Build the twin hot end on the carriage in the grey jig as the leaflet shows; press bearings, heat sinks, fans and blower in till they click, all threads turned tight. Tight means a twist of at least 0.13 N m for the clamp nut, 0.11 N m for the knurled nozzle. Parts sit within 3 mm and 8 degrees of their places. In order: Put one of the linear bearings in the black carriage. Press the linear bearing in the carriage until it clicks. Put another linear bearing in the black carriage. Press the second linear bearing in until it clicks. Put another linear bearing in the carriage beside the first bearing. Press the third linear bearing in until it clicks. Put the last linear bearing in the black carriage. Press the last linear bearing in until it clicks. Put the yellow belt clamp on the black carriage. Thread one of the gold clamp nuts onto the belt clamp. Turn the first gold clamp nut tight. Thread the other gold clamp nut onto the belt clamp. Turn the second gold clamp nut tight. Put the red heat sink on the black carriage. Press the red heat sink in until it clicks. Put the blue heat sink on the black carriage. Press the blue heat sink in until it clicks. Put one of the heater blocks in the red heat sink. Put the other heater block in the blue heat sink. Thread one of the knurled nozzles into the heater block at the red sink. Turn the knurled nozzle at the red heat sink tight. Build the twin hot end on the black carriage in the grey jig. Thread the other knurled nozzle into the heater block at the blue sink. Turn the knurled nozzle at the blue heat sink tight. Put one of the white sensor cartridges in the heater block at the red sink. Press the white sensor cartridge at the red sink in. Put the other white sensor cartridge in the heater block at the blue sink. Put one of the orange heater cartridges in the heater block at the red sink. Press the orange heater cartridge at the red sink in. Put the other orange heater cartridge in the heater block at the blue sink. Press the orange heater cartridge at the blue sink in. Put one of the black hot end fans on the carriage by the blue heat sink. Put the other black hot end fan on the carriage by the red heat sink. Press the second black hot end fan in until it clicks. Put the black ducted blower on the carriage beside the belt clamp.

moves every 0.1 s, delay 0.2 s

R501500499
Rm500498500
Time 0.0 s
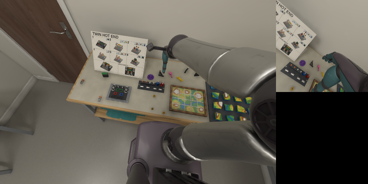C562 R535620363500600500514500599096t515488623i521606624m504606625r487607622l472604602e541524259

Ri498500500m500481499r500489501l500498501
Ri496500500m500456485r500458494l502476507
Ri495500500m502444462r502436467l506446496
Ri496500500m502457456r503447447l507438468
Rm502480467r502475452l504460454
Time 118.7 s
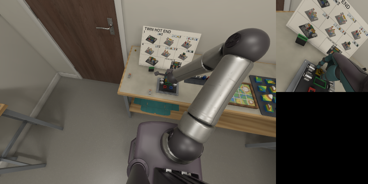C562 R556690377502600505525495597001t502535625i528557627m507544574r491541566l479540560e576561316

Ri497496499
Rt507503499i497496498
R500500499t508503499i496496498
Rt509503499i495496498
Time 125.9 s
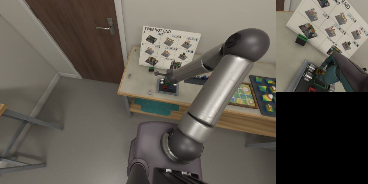C562 R556690377502600505525495597008t516530625i515562627m507544574r491541566l479540560e576561316

Rt487506500i511494500
Rt493507499i506493499
Rt501508500i500492499
Rt506509499i496492498
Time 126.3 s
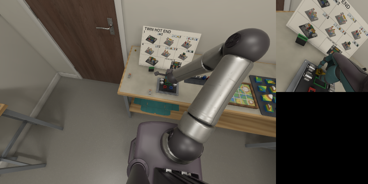C562 R556690377502600505525495597007t504531626i526561627m507544574r491541566l479540560e576561316

Rt507508499i496492498
Rt507504500i497496499
Rt507503500i497496499
Rt507503499i496497498
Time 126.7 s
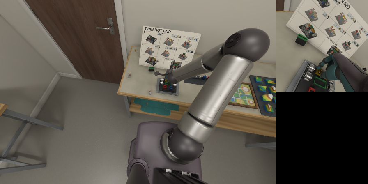C562 R556690377502600505525495597000t504538625i526555626m507544574r491541566l479540560e576561316

R500500499t508503499i495497498
Rt509504499i495496498
Rt509504498i495495498
Rt509505498i496494498
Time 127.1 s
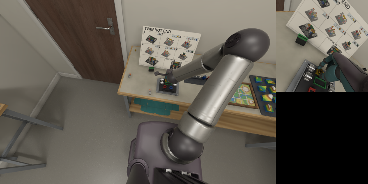C562 R556690377502600505525495597000t506535625i522557626m507544574r491541566l479540560e576561316

Rt508506498
Rt507507498
Rt503498500i499502500
Rt502495500i499505500
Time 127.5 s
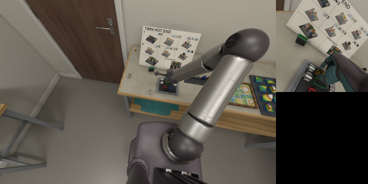C562 R556690377502600505525495597004t513532625i516559627m507544574r491541566l479540560e576561316

Rt500496500i500504500
Rt494498500i505502500
Rt489502500i510498500
Rt487506500i512495500
